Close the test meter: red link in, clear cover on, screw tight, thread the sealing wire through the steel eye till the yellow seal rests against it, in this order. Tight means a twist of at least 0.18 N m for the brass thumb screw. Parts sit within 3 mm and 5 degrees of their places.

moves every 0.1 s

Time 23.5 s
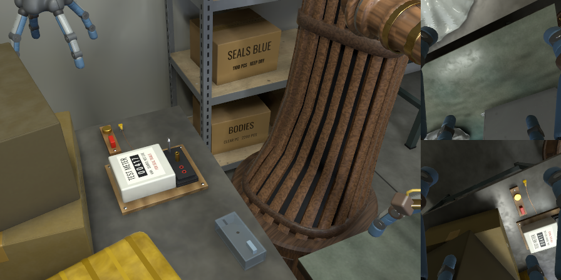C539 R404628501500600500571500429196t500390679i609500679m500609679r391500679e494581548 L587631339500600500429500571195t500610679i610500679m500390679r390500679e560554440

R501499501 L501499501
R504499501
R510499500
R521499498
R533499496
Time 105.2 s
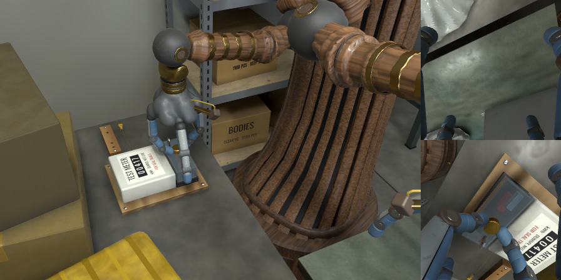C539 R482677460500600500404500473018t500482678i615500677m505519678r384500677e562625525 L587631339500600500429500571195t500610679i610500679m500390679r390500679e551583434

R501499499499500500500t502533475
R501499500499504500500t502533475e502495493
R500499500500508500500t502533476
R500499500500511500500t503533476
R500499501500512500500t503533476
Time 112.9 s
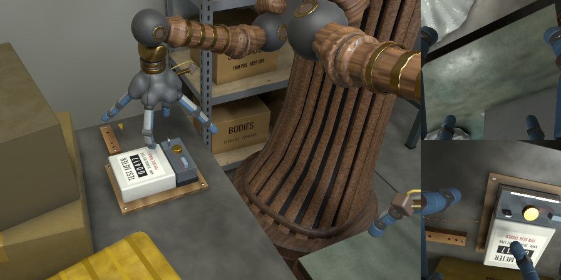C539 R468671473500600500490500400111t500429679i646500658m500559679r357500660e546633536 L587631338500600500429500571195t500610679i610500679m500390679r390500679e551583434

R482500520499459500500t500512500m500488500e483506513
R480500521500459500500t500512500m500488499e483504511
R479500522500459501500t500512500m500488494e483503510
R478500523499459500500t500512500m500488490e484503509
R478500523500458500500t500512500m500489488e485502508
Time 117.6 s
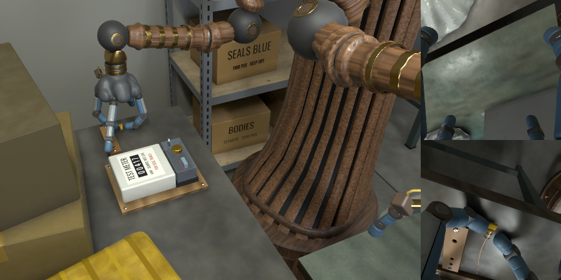C539 R437697504499599483600500494016t500482663i646500658m500518663r354500657e530640563 L587631339500600500429500571195t500610679i610500679m500390679r390500679e552583434

R501501501t500505500m500495500
Rt500505500m500495500
Rt500502501m500496501
Rt500501498i499500501m500496497r502500502
Rt500506494i494500505m500489491r507500506
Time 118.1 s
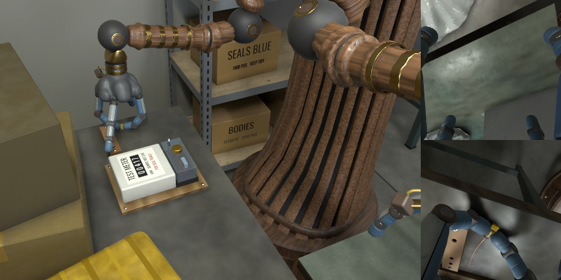C539 R437697504499599483600500494008t500486663i646500658m500513663r354500657e530640563 L587631339500600500429500571195t500610679i610500679m500390679r390500679e552583434

Rt500511490i492500506m500483485r507500506
Ri492500506r508500506
Rt500510493i492500506m502484488r508500506
Ri492500506r508500506
Ri492500505m502485488r508500505
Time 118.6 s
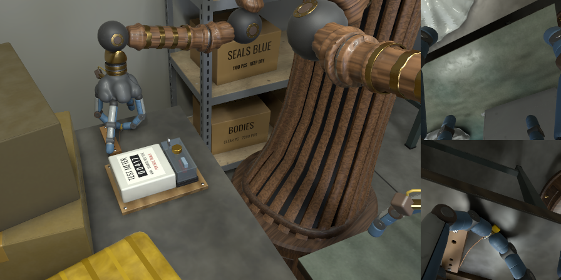C539 R437697504499599483600500494004t500488661i634500667m499511661r365500666e530641563 L587631339500600500429500571195t500610679i610500679m500390679r390500679e552583434

Ri492500505r508500505
Ri492500505r508500505
R500499501i492500505r508500505
R500495502i491500505r508500505
R501491502r508500505
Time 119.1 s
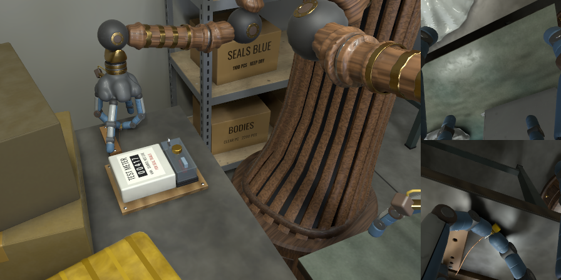C539 R437696504499598482600500494004t500488661i621500675m499511661r371500670e530641564 L587631339500600500429500571195t500610679i610500679m500390679r390500679e552583434

R501487501r508500505
R501485500i497500501m502485488r508500504
R502484500500501500500
R505482500500502500500
R511476499501503500500i499500500r504500501
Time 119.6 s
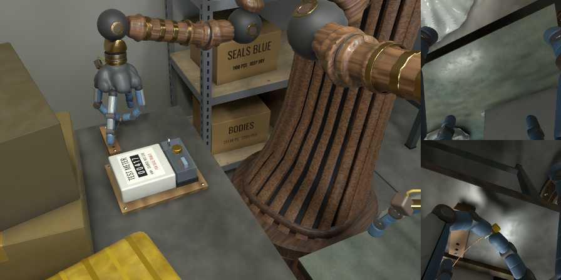C539 R438688504498598483600500492004t500488661i616500677m499511661r382500676e530640563 L587631339500600500429500571195t500610679i610500679m500390679r390500679e552583434

R518469499502505500500
R525463498502507500500
R527463498502508499500
R518475498502506499500
R508490499
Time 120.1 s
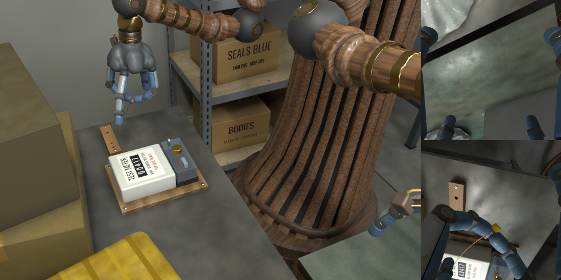C539 R449671503496599486598501480004t500488661i615500677m499511661r385500677e532641566 L587631339500600500429500571195t500610679i610500679m500390679r390500679e552583434

R504497500500501499500
R504498501500501499500
R505497501501501499500
R505496501501501500500
R504496500500502500500
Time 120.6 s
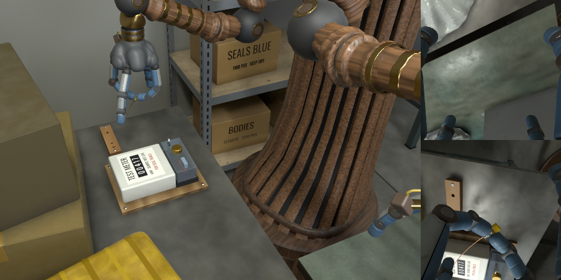C539 R451669503496599488598501478004t500488661i615500677m499511661r385500677e533641566 L587631339500600500429500571195t500610679i610500679m500390679r390500679e552583434

R504497500
R504497500500501500500
R504497501501501500500
R502495500500502500500e503499490
R499492498500502501500e506498482
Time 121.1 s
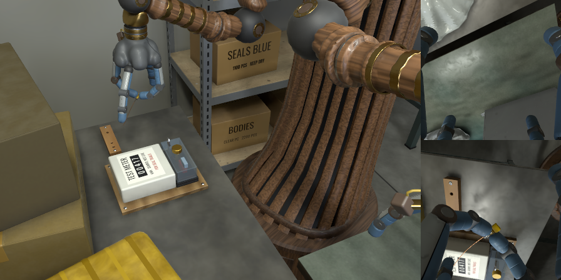C539 R453668502496599488597501475004t500488661i615500677m499511661r385500677e533641565 L587631339500600500429500571195t500610679i610500679m500390679r390500679e552583434

R499492497500501501500e510497477
R502494499500501501500e513496476
R508499501501501500500e517496478
R511502503502502499500e519496479
R509500503e516495479
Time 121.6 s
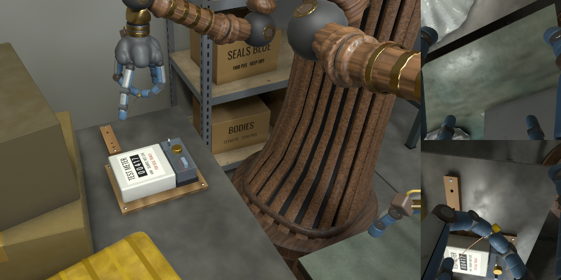C539 R455666502495599489596502472004t500488661i615500677m499511661r385500677e541640556 L587631339500600500429500571195t500610679i610500679m500390679r390500679e551583434

R505498501501501499500e513494479
R504497500500502500500e511494480
R504497501501502500500e511494481
R506497502501502500500e511494482
R517496500502506499500e519494485
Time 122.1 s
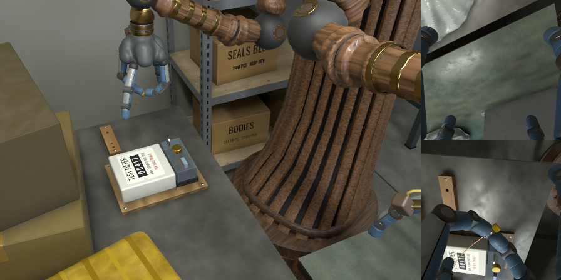C539 R457665502495599490595501470004t500488661i615500677m499511661r385500677e548637547 L587631338500600500429500571195t500610679i610500679m500390679r390500679e552583434

R530495497503511499500t499510492m503485488e530492484
R538495496505514499500e539488480
R545497495506517498500e543486481
R550498494506520498500e544485487
R552499494506522497500e544484490
